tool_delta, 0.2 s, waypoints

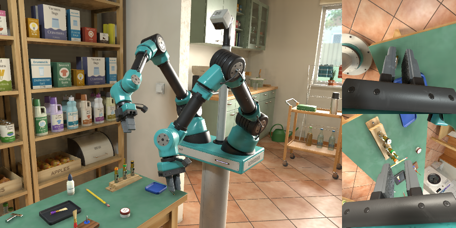R -175 302 1130, 26 82 -50, 64 -54 -55, 22. L 26 483 950, 19 94 -28, -88 4 -47, 14. Camera 518, 1 20 98, 100 -3 0

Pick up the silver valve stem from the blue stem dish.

R500500500 L495499511500500500501
